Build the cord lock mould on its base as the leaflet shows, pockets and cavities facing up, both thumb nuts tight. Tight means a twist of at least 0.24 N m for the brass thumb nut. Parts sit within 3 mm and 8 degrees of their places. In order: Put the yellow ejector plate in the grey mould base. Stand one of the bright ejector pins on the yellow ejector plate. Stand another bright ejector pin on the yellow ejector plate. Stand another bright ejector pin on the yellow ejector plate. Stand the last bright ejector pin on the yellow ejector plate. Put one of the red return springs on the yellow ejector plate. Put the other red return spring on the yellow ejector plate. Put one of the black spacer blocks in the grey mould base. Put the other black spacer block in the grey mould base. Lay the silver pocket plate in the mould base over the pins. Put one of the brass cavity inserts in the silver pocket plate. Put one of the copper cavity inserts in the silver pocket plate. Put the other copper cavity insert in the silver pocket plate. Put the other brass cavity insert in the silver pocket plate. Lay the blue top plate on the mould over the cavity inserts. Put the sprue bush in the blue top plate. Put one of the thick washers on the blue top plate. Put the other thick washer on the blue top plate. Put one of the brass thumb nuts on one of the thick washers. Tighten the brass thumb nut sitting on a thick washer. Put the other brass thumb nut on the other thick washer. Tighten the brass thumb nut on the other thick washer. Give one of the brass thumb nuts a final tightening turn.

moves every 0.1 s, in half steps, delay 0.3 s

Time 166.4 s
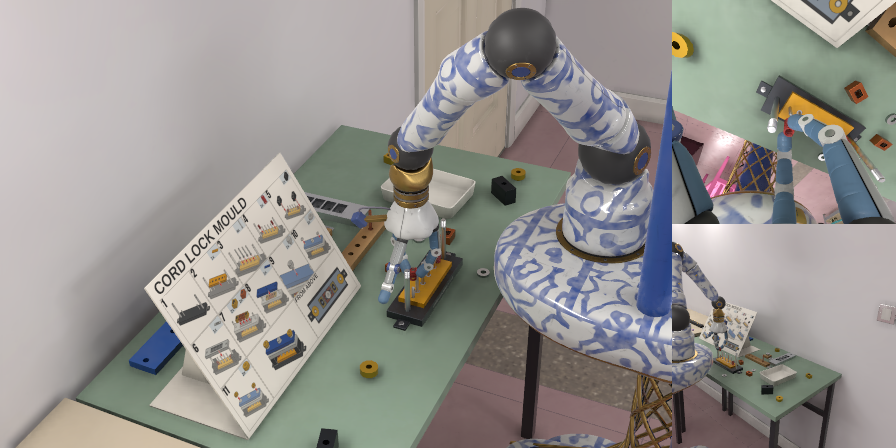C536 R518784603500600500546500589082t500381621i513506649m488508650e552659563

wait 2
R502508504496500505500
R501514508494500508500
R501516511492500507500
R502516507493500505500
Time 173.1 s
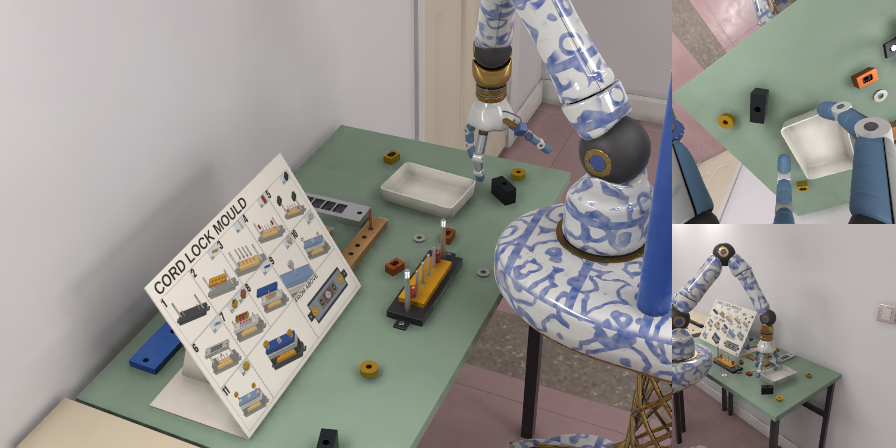C536 R565784687501600499401501485129t500384623i544525647m456525647e565658639

R520514513502486501500
R511506506
hold
hold
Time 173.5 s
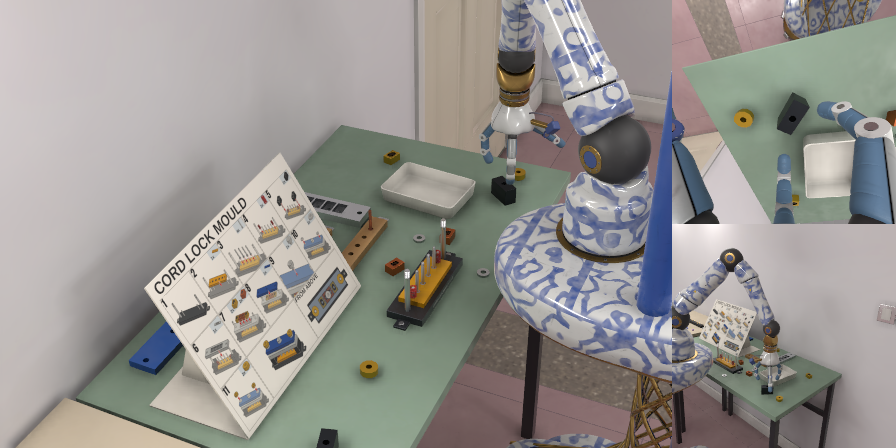C536 R574790693500600500407500463129t500384623i544525647m456525647e570661646

hold
hold
R500508497t500504503
R498516496
R498526496t500504502e490516513
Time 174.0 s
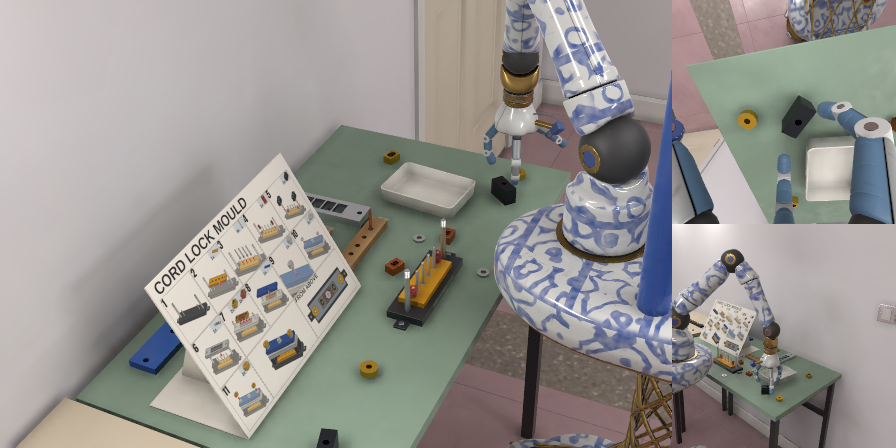C536 R576791694500600500408500461129t500384623i544525647m456525647e571661648

R498532496
R498534499
R500530500
R498520499
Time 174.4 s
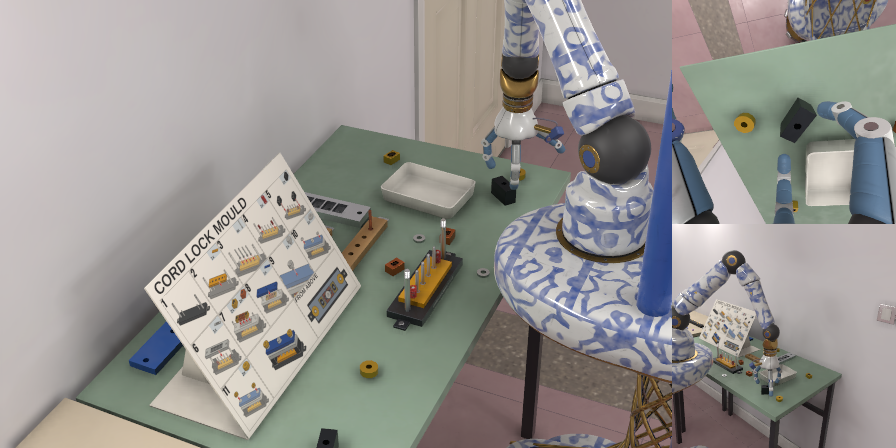C536 R576794693500600500408500461126t500388626i544525647m456525647e570663649

R498510499
R500504500
hold
hold
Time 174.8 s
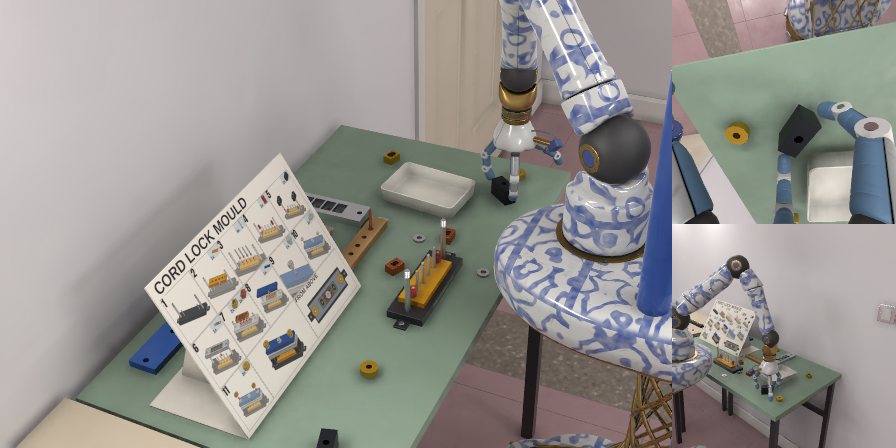C536 R575800693500600500408500461126t500389626i544525647m456525647e570667653

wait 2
Ri482490500m518490500
Ri489494504m510494504
Ri479488496m522487496
Ri477487492m523487492
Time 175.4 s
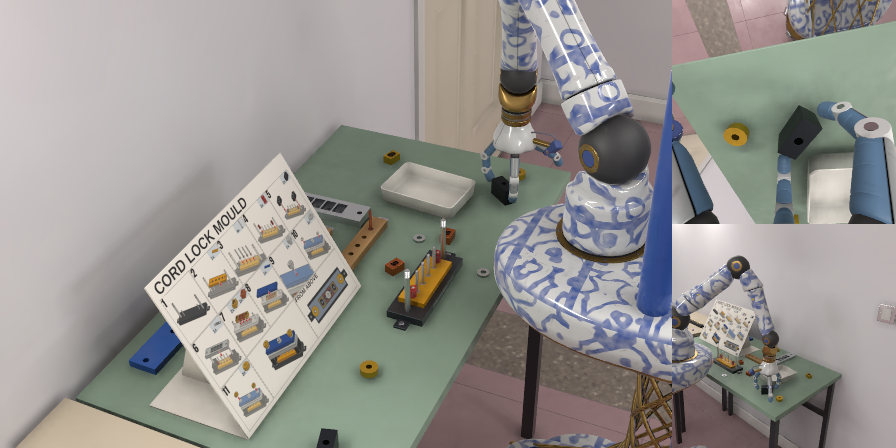C536 R575801693500600500408500461125t500389626i543525647m457525647e570667653

Ri477488493m523488493
Ri478495495m521495495
Ri479498495
Ri479499495m521499495
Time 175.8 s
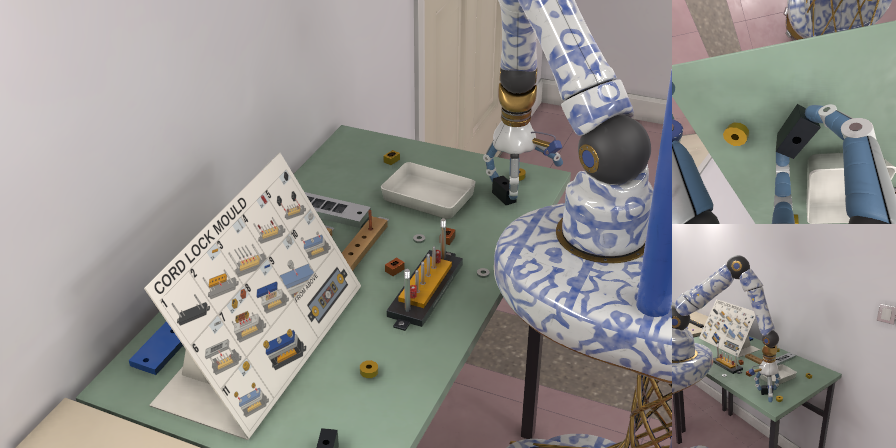C536 R575801693500600500408500461107t500389626i533515648m466515648e570667653

hold
hold
hold
hold
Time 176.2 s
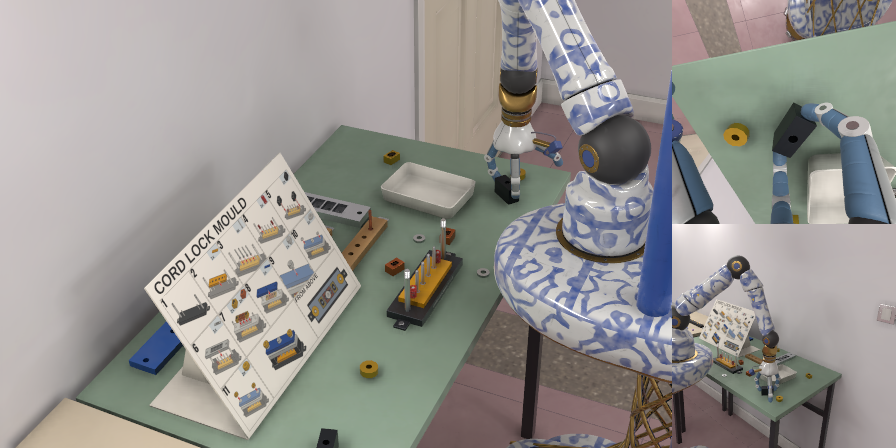C536 R575801693500600500408500461105t500389626i533512648m466513648e570667653

hold
R500498497
hold
R500498500
hold
R500496500
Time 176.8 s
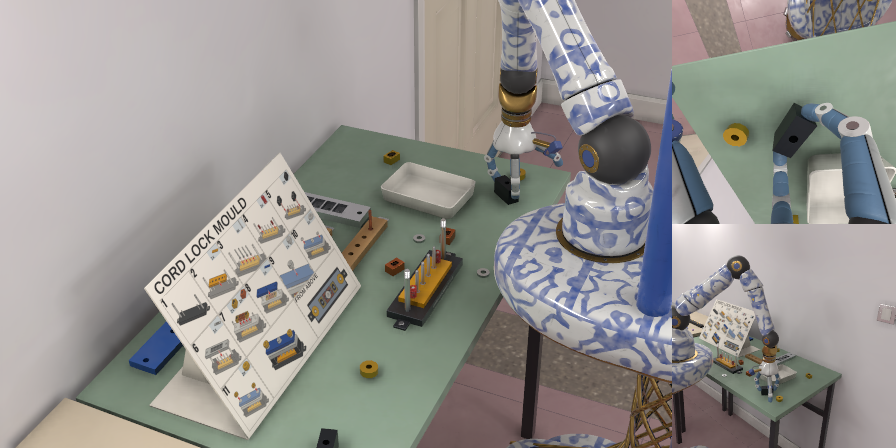C536 R575801693500600500408500461106t500389626i533512648m466513648e570667653

R498490499
R498480496500498500500
R493464489500494500500
R486450479500490500500
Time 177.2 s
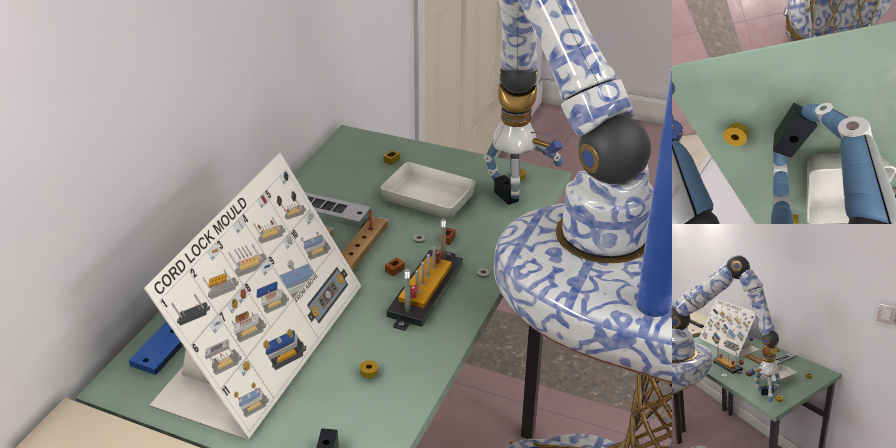C536 R575800693500600500408500461106t500389626i533513648m466513648e570666653

R472440461500484500500
R460440444500480500500
R450448431499478502500
R447456425497476500500
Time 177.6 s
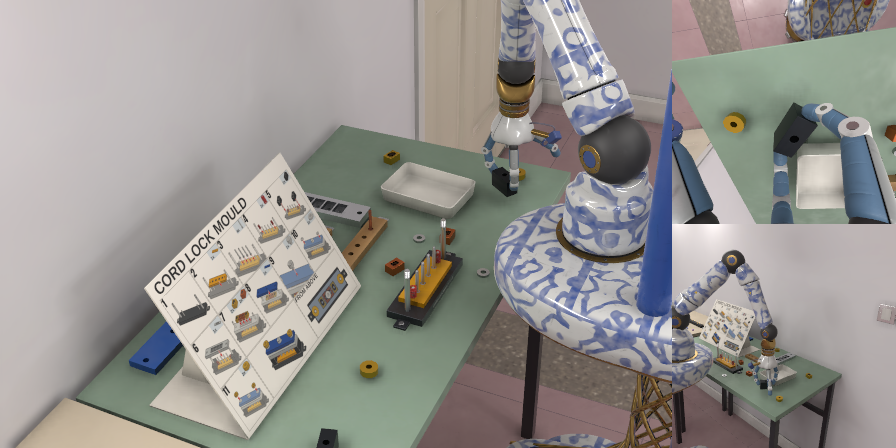C536 R573792690500600500410500456106t500389626i533513648m466514648e570662648

R444460423498476499500
R442464419500474500500
R442466419499474502500e502474433
R442466419497474500500
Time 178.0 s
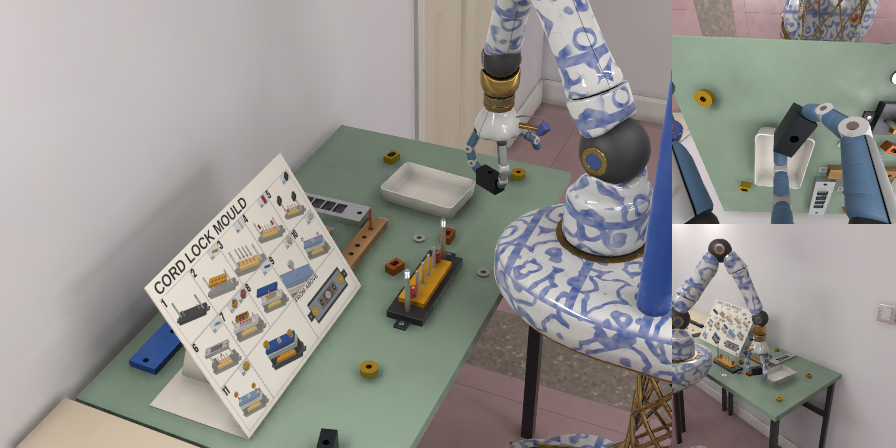C536 R562782675500600500419500441106t500389626i533513648m466514648e569652633

R443468420497474500500
R442470422499474502500
R444470423499474502500
R447472425497474500500
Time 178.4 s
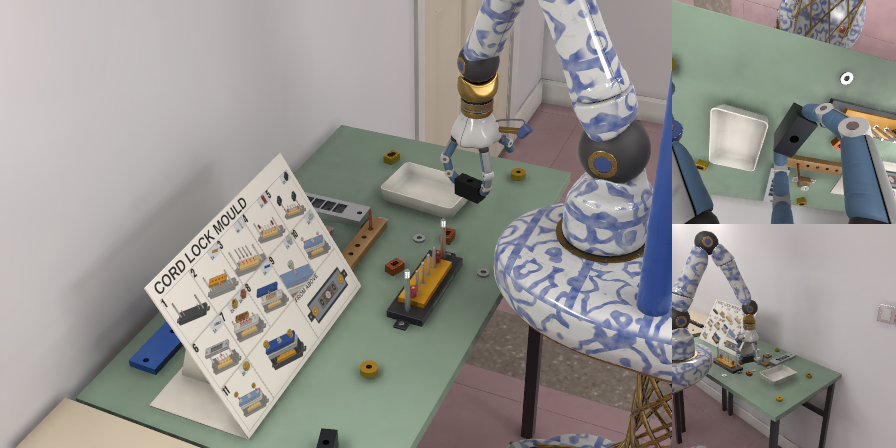C536 R550775658500600501432501427106t500389626i533513648m466514648e570646618

R455474437497478500500
R464480449500482500500
R476486466500488500500
R486490479499494502500
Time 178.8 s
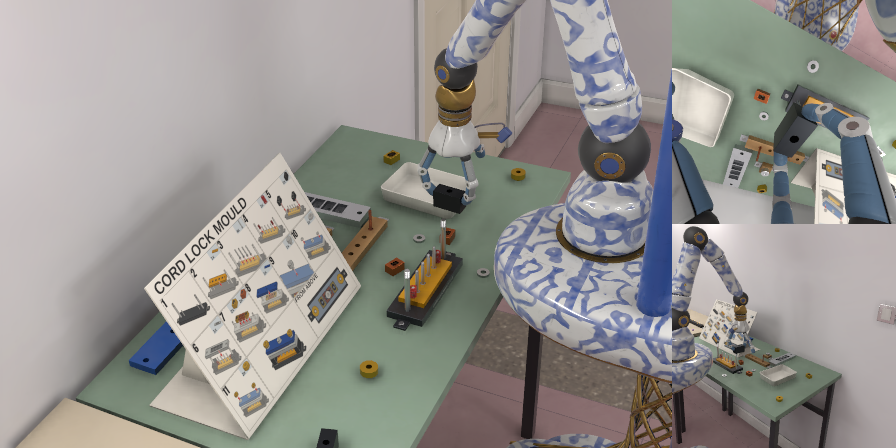C536 R538769642500600500447500415106t500389626i533513648m467514648e573642608

R493494492
hold
hold
hold
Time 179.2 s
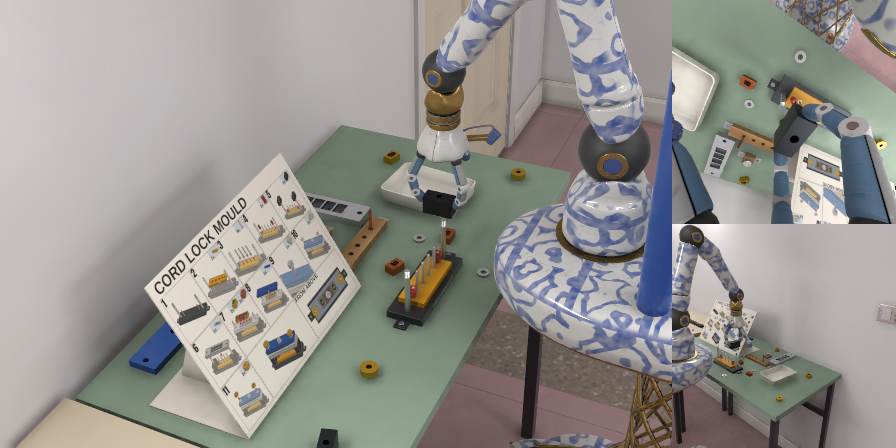C536 R533767635500600501453501411106t500389626i533513648m467514648e575641605

hold
hold
R502496501497500500500
R503498505
R507500511497500500500
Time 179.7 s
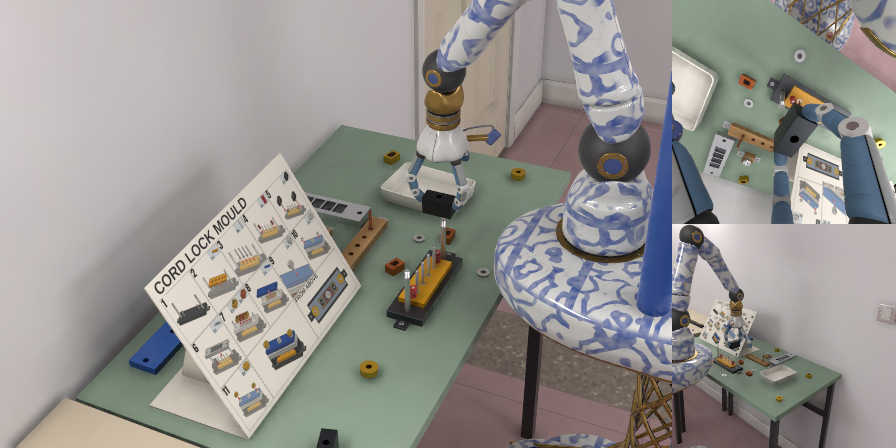C536 R533767635500600500453500412106t500389626i533513648m467514648e575641605

R507502513496500502500
R509506515495502503500
R509510515
R507512511497500500500
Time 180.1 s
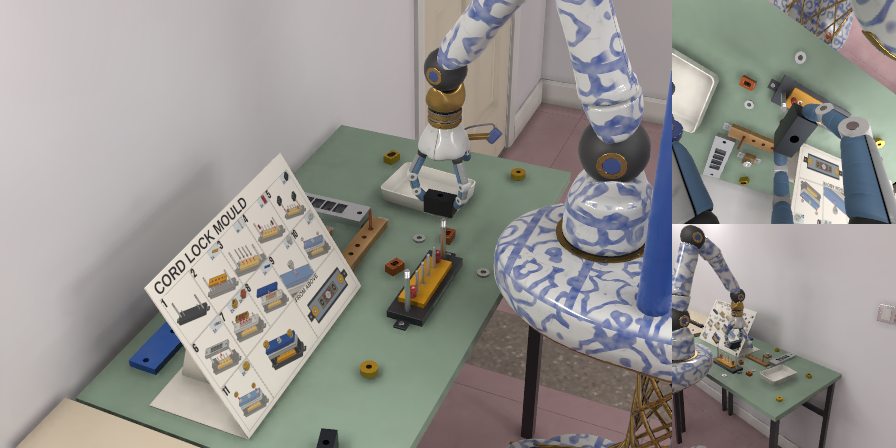C536 R534768637499600498453498412106t500389626i533513648m467514648e575642606

R505514507497500500500
R503516502
R502516501
R500510500
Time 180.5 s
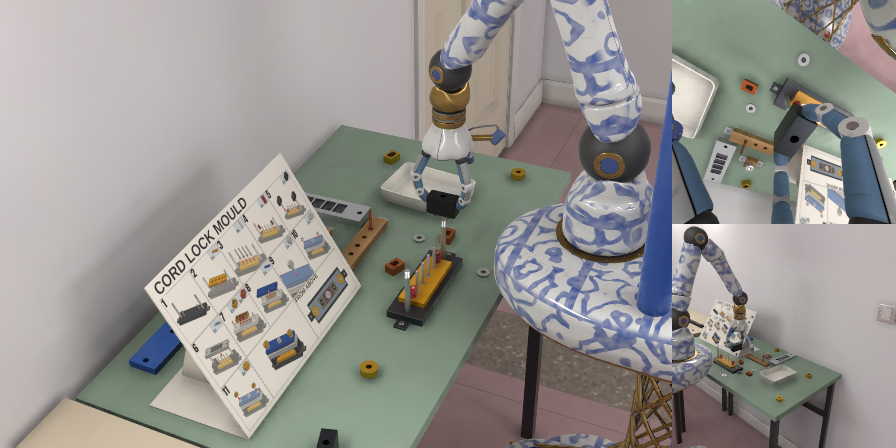C536 R536770639498600495453495412106t500389626i533513648m467514648e573642608

R500506500
R501506498
R500506500
R500506500
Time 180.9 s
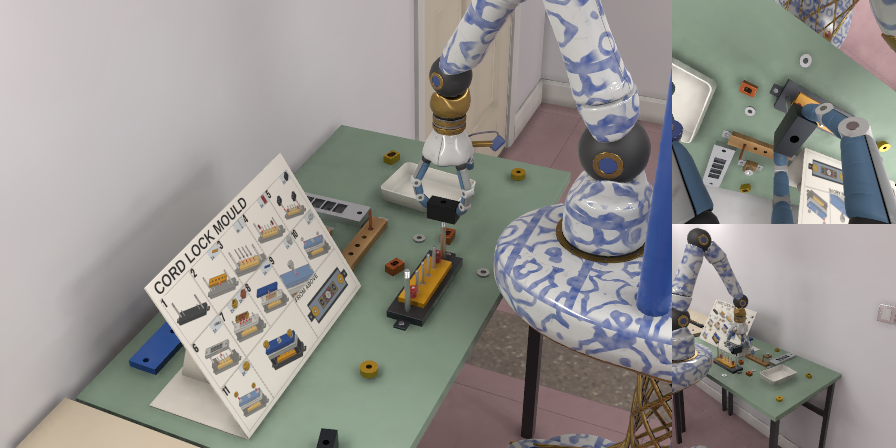C536 R536774639498600495453495412106t500389626i533513648m467514648e570644610

R500504500
hold
hold
hold
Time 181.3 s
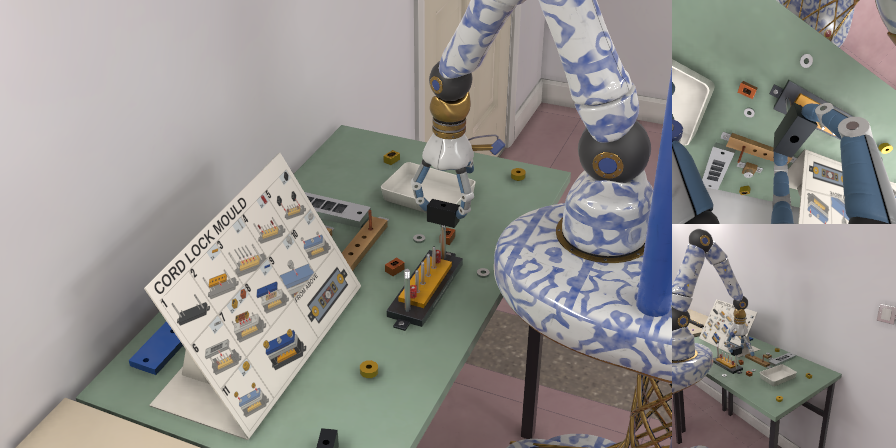C536 R536775639498600495453495412106t500389626i533513648m467514648e569645611

R500506500
R500512500
R500512500
R500508500
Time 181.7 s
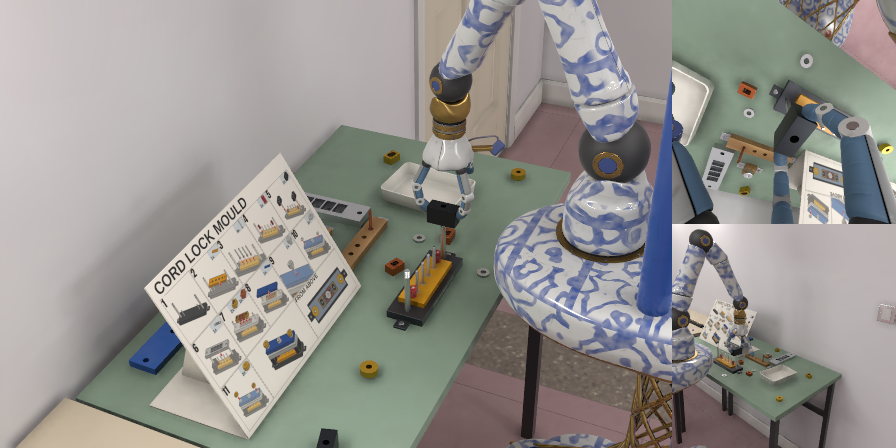C536 R536776639498600495453495412106t500389626i533513648m467514648e568645611

R500506500
R500506500
R500506500
hold
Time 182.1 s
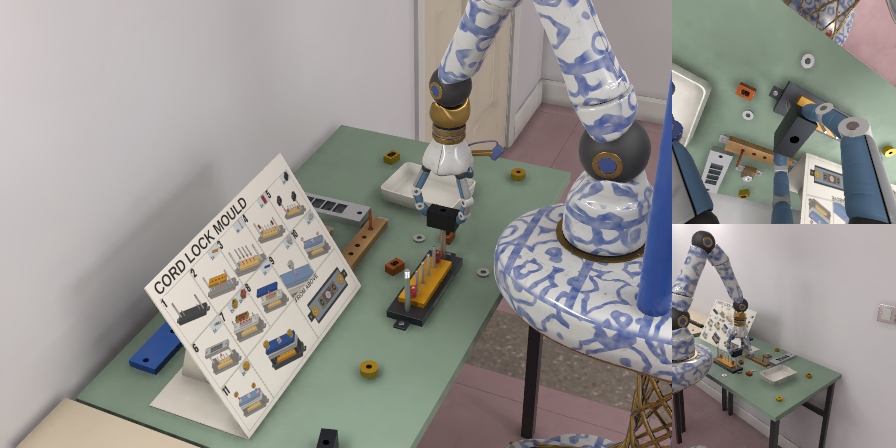C536 R536778639498600495453495412106t500389626i533513648m466514648e566646612

hold
R496500502
R493496505
R492498504
R494500501
R502500497
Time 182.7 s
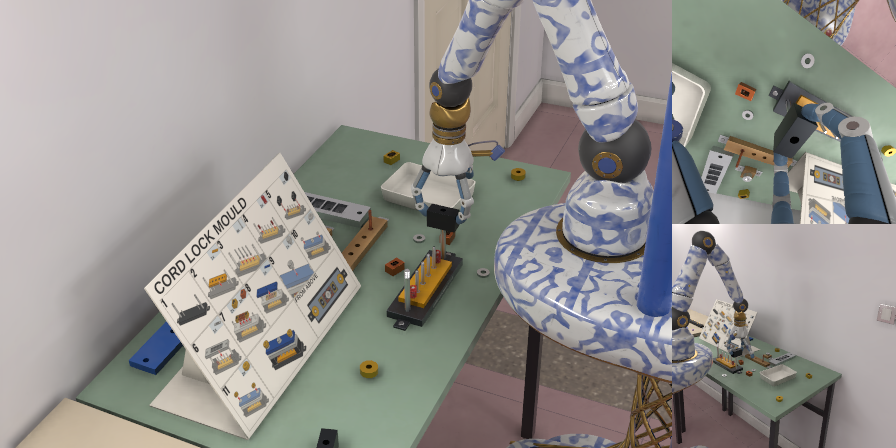C536 R536778640498600495453494412106t500389626i533513648m467514648e566646613

R511500493
R511500493
R504500495
R493498499
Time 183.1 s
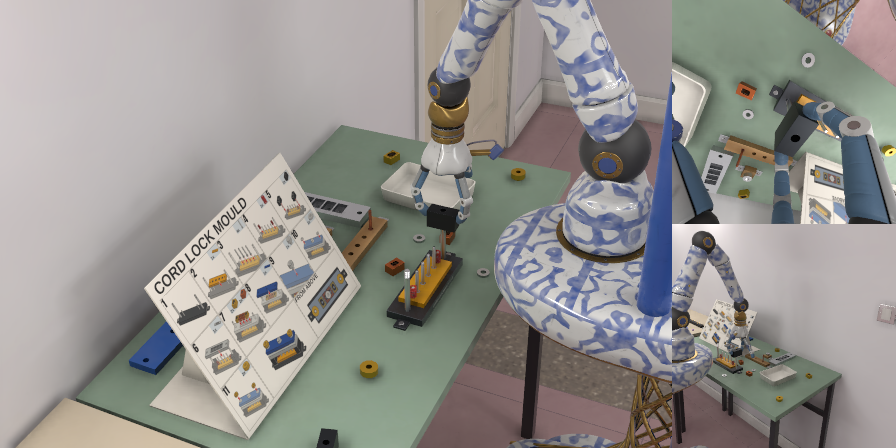C536 R535778640498600495453495412106t500389626i534513648m468514648e566646612

R488498503
R493498505
R502498504
R504500501
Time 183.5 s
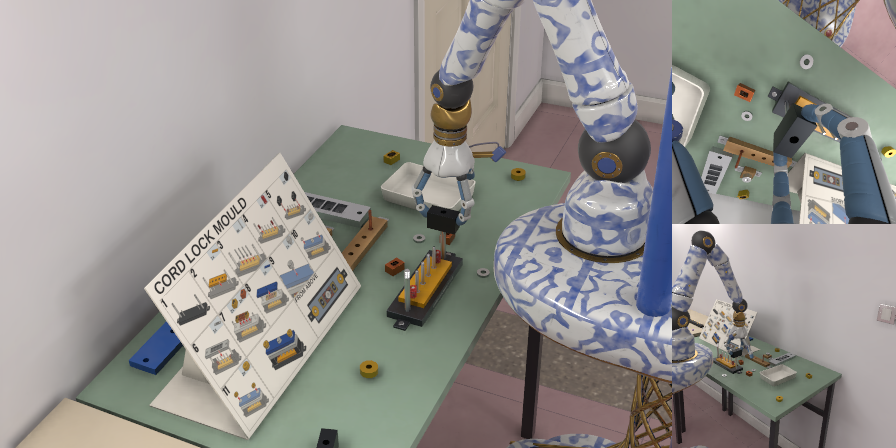C536 R536778639498600495453495412106t500389626i532513648m466514648e566646612

hold
R500500500
hold
hold
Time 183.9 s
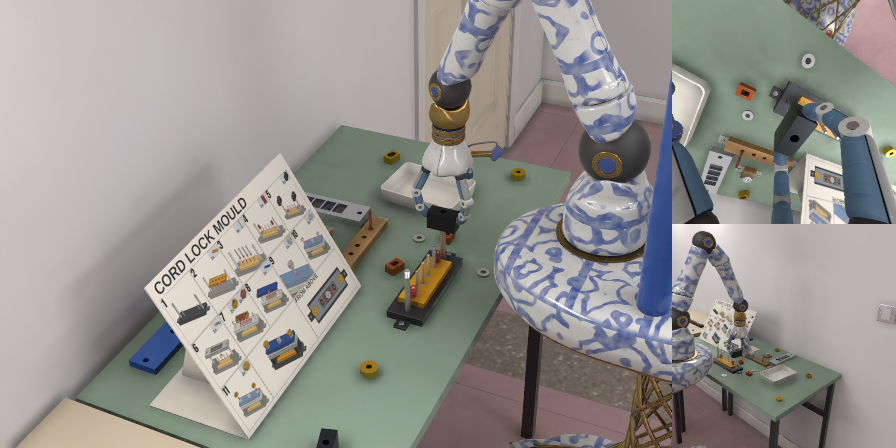C536 R536779639498600495453495412106t500389626i534513648m467514648e566646613

hold
R500508500
R500522500
R500532500
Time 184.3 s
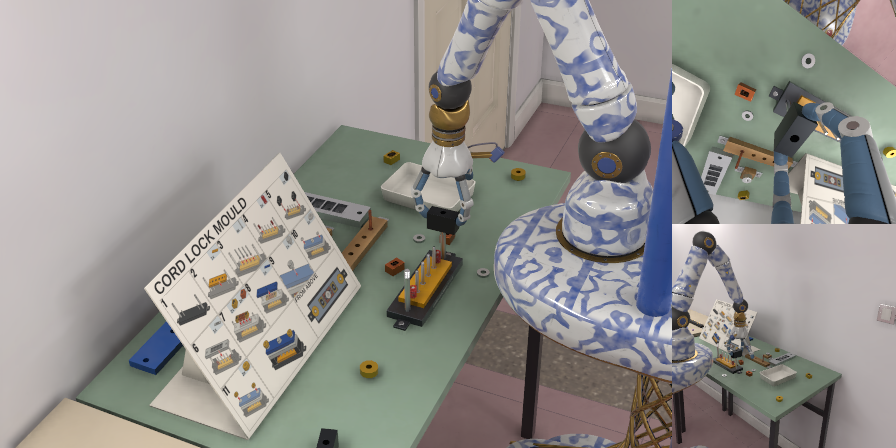C536 R536779639498600495453495412106t500389626i534513648m467514648e566646613

R500538500e470520519
R500540500e469524524
R500540500e472524529
R502538501e478524531
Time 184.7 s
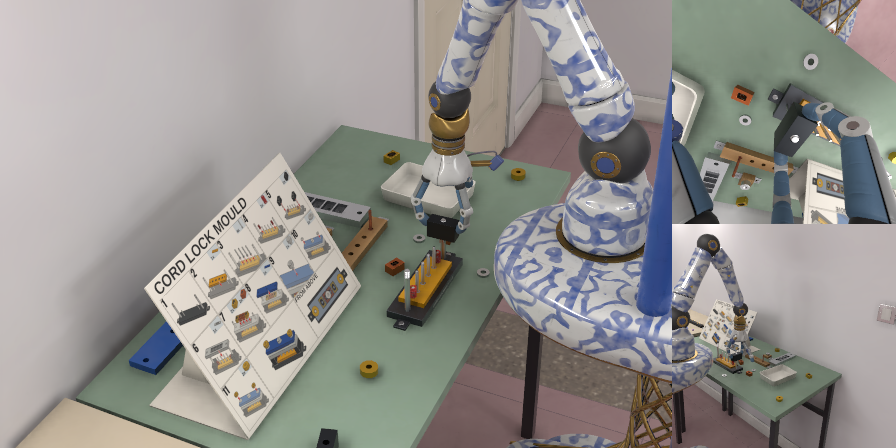C536 R536785639498600495453495412106t500389626i534513648m467514648e562648616

R500534500e482522529
R500522500e490516520
R500512500e493510512
R500506500e497506508
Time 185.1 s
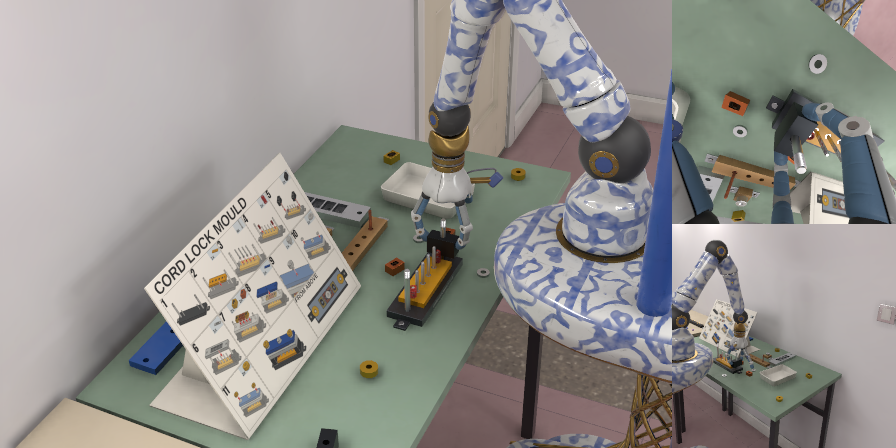C536 R536795639498600495453495412106t500389626i533513648m467514648e555655623

R500504500e499504504
Re502502501
hold
hold
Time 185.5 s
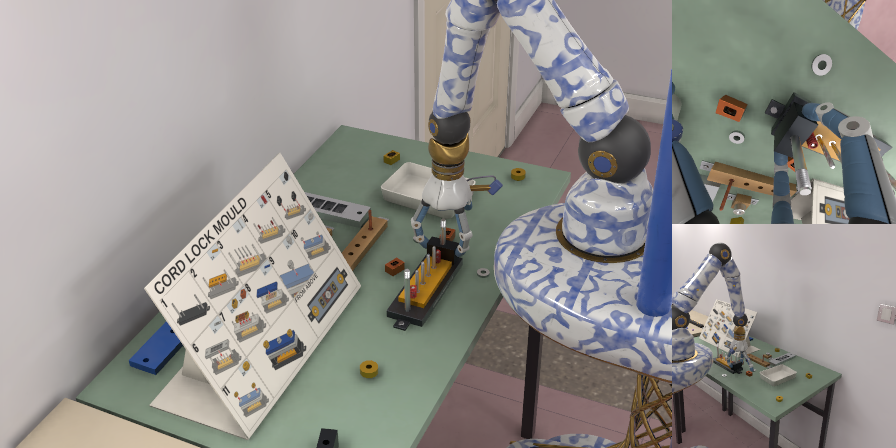C536 R536797639498600495453495412106t500389626i534513648m467514648e553656625

Ri516510500m483510500
Ri520512499m479512499
Ri522513499m478513499
R500502500i511507498m490507498
Ri497502499m503501499
Ri492500499m508499499
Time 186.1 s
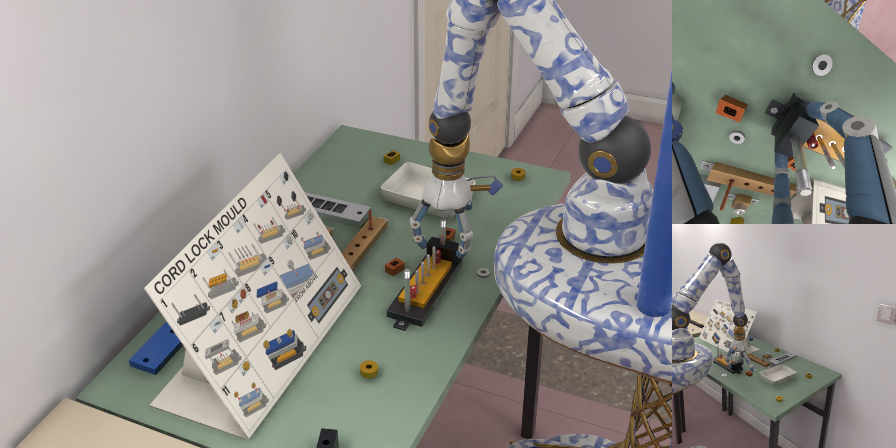C536 R536797639498600495453495412120t500389626i542519649m458520649e554656625

Ri492499500m507499500
Ri495500500
Rm502500500
hold
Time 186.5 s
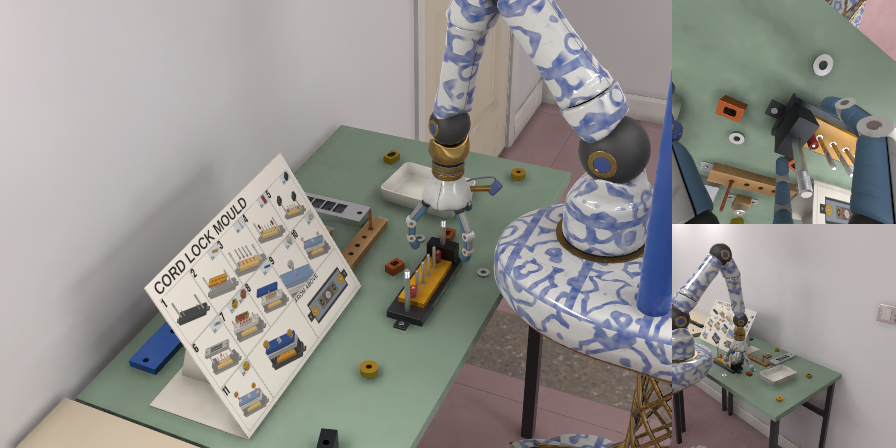C536 R536797639498600495453495412131t500389626i549525647m452526647e554657625

hold
R500488500m501500500
R501474498
R501452498
R498434496500502500500
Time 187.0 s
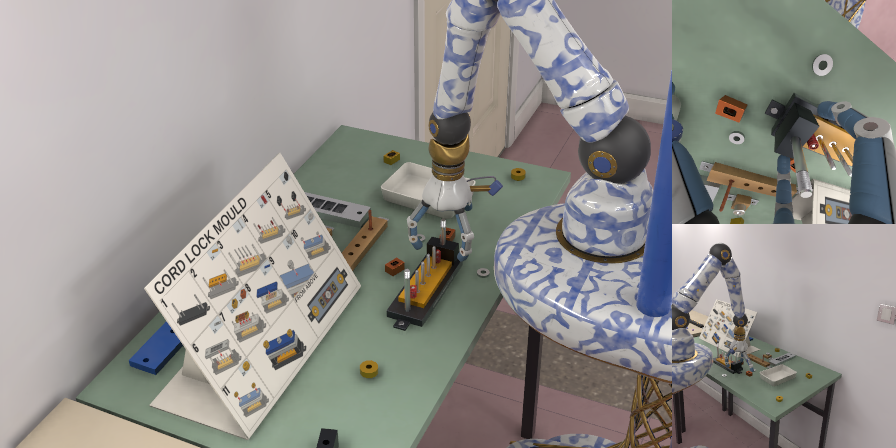C536 R536797639498600495453495412126t500389626i544525647m456525647e554656624

R488424473500512500500
R478428444500522500500
R464452416500528500500
R456480397498532499500
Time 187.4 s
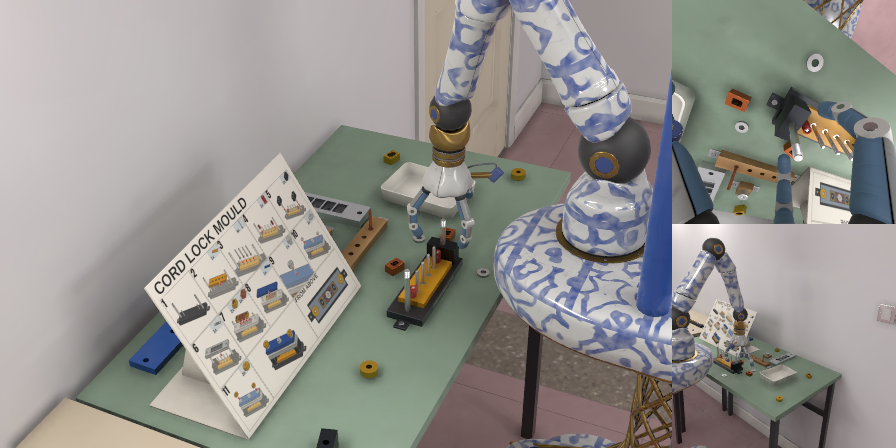C536 R536788639498600495452495412126t500389626i544525647m456526647e559650618

R452498386498532499500e488500437
R450504385498530499500
R450508382500530500500
R452512383500530500500
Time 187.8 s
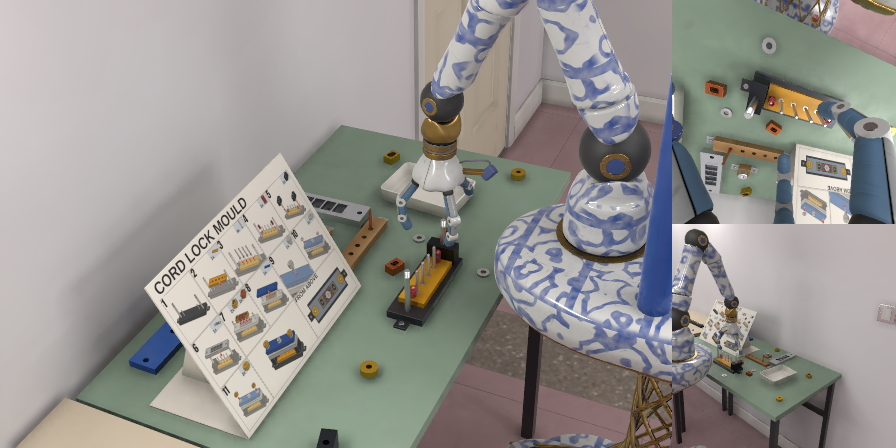C536 R529777623497600496436495423126t500389626i544525647m456526647e566645603

R452512386500530500500
R450514385498532499500
R452514383497532500500e477528426
R452514386497530500500e482532422
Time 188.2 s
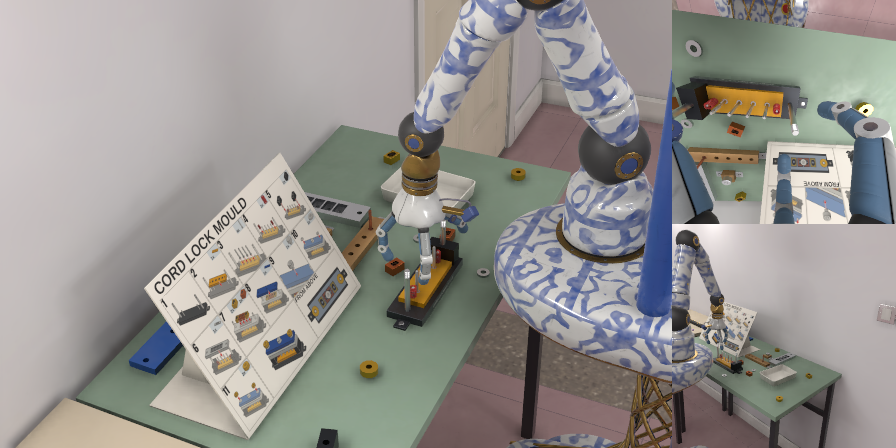C536 R518779599497600498420497439126t500389626i544525647m456526647e561647589

R453516385498530499500e482536422
R452518386500532500500
R454518387499532502500
R454516387497532500500
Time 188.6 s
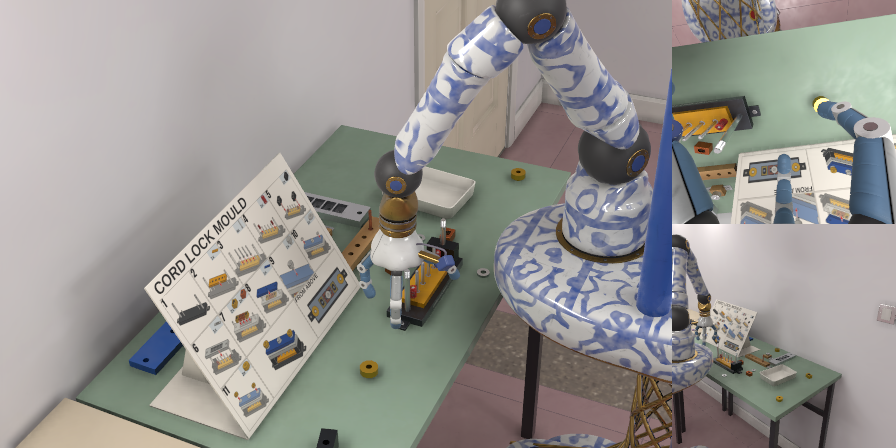C536 R507782572498600499408498462126t500389626i544525647m456526647e556655568

R452516389498532499500
R451516391498532499500
R453518392497534500500e489566436
R456518397497532500500
